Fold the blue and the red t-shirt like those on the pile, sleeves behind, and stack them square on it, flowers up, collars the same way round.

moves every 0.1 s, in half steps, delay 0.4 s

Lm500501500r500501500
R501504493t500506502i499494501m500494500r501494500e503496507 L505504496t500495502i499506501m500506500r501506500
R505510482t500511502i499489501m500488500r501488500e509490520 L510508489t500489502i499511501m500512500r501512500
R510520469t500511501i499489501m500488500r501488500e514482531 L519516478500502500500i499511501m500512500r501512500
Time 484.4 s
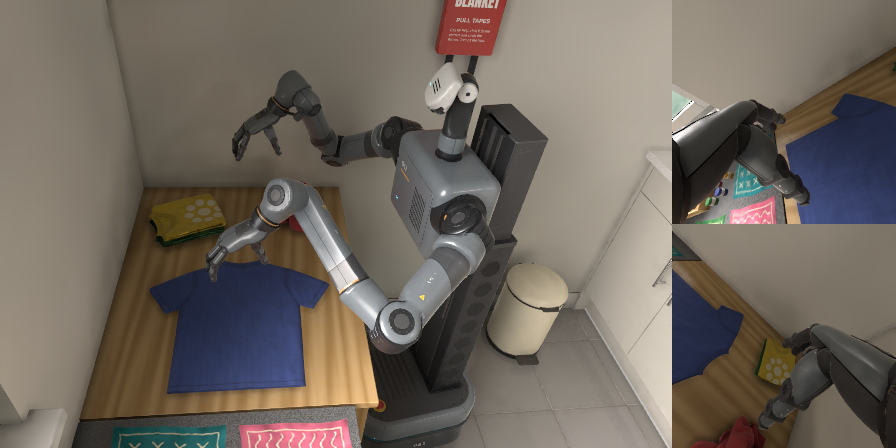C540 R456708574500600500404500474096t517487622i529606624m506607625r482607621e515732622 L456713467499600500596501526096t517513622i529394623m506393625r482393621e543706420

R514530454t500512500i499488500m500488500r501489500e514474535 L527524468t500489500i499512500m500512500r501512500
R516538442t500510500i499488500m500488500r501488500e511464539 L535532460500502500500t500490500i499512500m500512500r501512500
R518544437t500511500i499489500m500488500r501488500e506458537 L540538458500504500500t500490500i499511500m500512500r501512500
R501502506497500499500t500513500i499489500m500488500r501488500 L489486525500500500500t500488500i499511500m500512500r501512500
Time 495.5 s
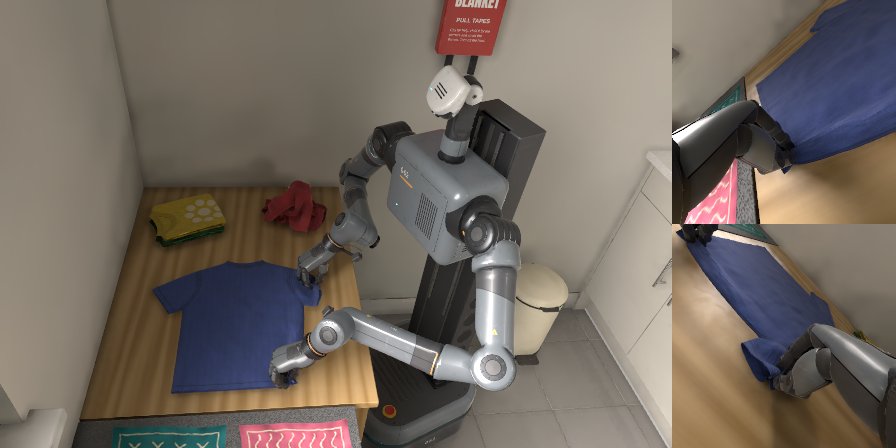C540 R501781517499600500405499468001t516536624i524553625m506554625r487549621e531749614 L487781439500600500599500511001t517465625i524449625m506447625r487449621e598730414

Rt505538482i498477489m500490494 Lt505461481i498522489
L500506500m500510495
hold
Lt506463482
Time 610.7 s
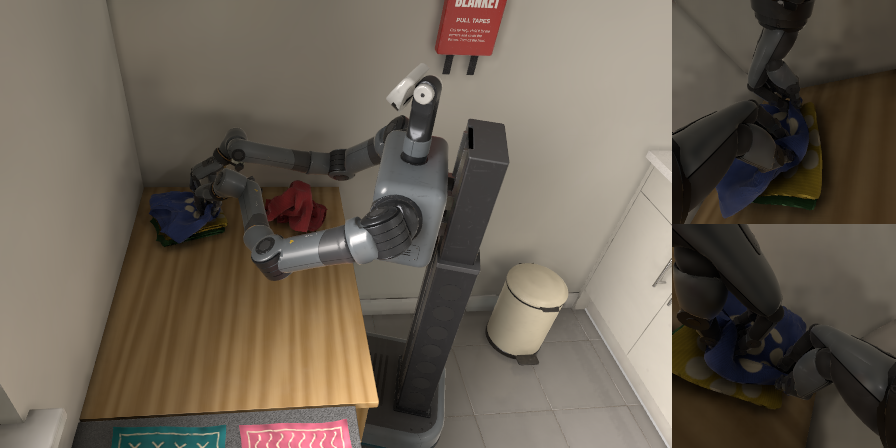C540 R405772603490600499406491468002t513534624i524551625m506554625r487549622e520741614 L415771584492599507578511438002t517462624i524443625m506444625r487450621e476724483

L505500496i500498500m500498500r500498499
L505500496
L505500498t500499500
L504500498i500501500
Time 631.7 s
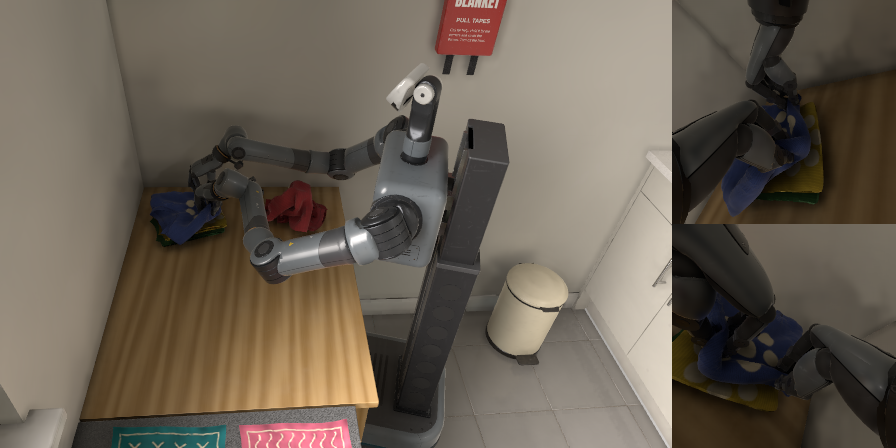C540 R404768603488599500406489468002t513534624i524551625m506554625r487549622e519740614 L415769582490599508578513438001t516463624i524445626m506445626r487451622e476724480

R490476493502500504500 L490474493500500504500
R490476492500500504500 L489472494500500504500
R488476492501500506500 L489474494500500504500
R486474493 L488474492502500505500
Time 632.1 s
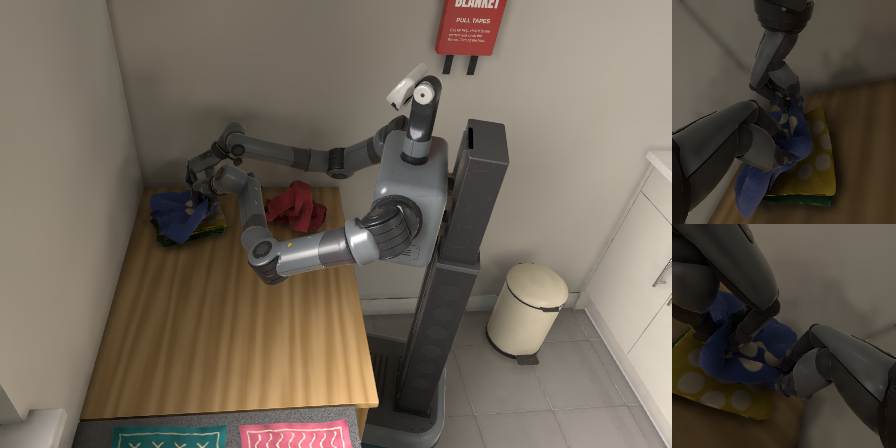C540 R402763601486599500407486467002t513534624i524551625m506555625r487549622e518739614 L413763581487599509577516439001t516463624i524445626m506445626r487451622e475722478

R486474493502500504500 L485476491502500505500
R485476491500500504500 L485476491500500504500
R485478491500500504500 L486478493500500504500
R489478494500500504500 L489482494e493486494
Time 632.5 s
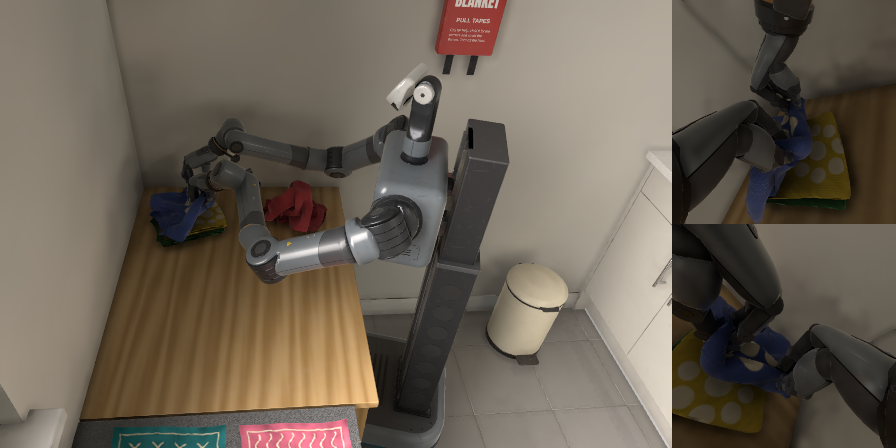C540 R400758600482598501407483467002t513534624i524551625m506555625r487549622e517738614 L411757580484598509577518439001t516463624i524445626m506445626r487451622e474720477

R491484495502500504500 L491486495501500502500
R494488496 L493490494
R497494497 L497496497
hold
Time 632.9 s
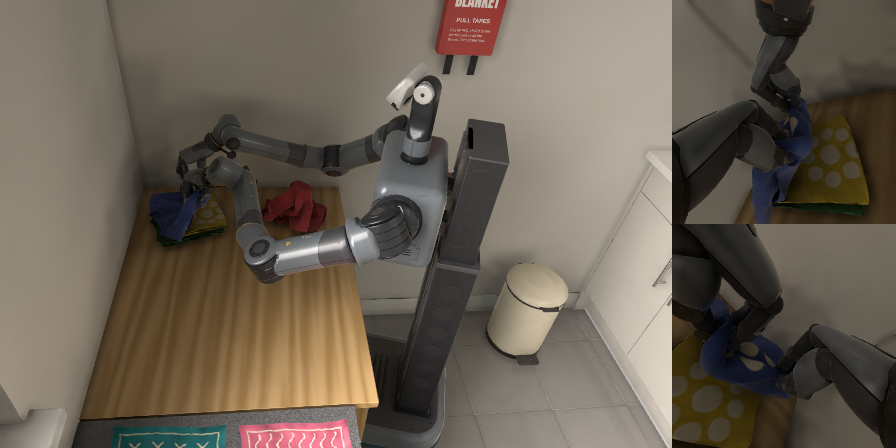C540 R396752598479598501408481467002t513534624i524551625m506555625r487549622e514736613 L407753578480598509576521439001t516463624i524445626m506445626r487451622e473719475

hold
hold
hold
hold
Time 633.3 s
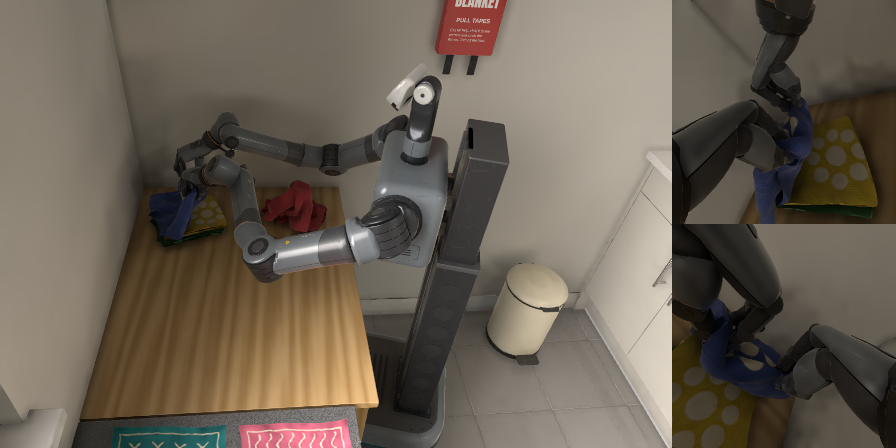C540 R395751597478598502408480467002t513534624i524551625m506555625r487549622e512735612 L406751577480597510576522439001t516463624i524445626m506445626r487451622e472717474

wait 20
R495494498498500501500 L497492497499500503500
R489486496499500503500 L491486495
R486478493499500503500 L483478492499498503500
R481472491497500503500 L480470489498498505500
R475464489496500506500 L477462488496500506500
R476458487497498508500 L475458487496500506500
R476456487497498508500 L476458487496500506500
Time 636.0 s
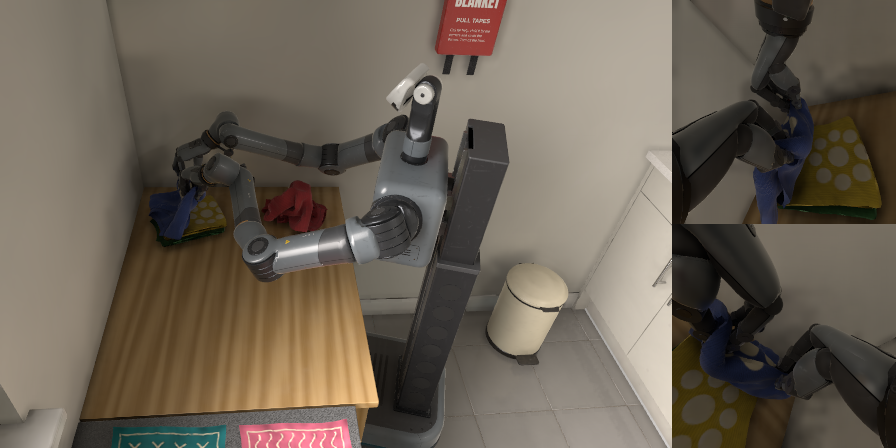C540 R394749597477597501408479467002t513534624i524551625m506555625r487549622e512734612 L405749577479597509576522439001t516463624i524445626m506445626r487451622e472716474

R476456487496500506500 L478456486496500506500
R479454488498500505500 L478454486496498506500
R483452486498500505500 L481452487498498505500
R483450488498500505500 L483450488498500505500
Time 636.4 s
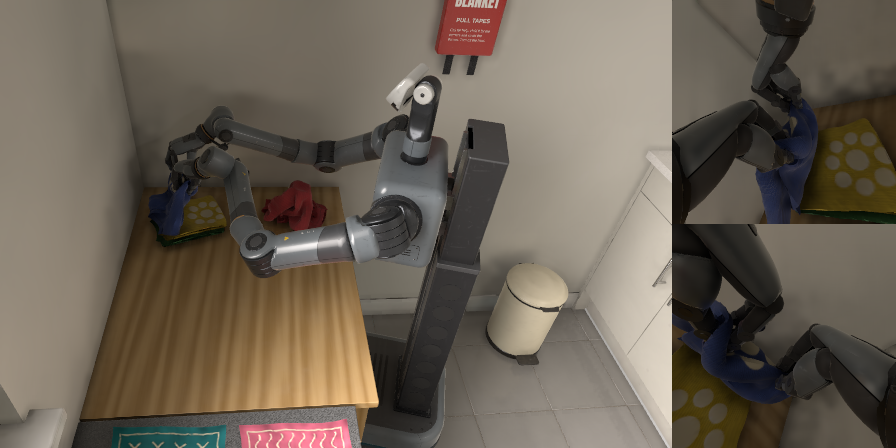C540 R389742595473596499409474467002t513534624i524551625m506555625r487549622e507731610 L400742574475597507575524439001t516463624i524445626m506445626r487451622e470712474

R483446488498500505500 L483444488498500505500e491466495
R484442485498500505500 L484442485497500503500
R486442484497500503500 L486444484497500503500
R491452484497500503500 L491452484497500503500
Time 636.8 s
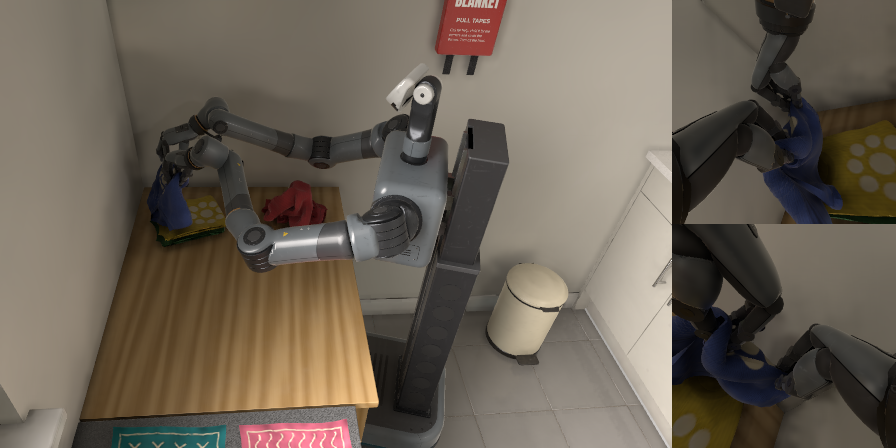C540 R384732592470595497410470467002t513534624i524551625m506555625r487549622e503726609 L395732571471596505575526439001t516463624i524445626m506445626r487451622e469708474

R495462485497500503500 L495462485497500503500
R504474480499504503500 L503474479499506503500
R516484473498510501500 L510484469498510501500
R527490459498516501500 L517490455497514499500
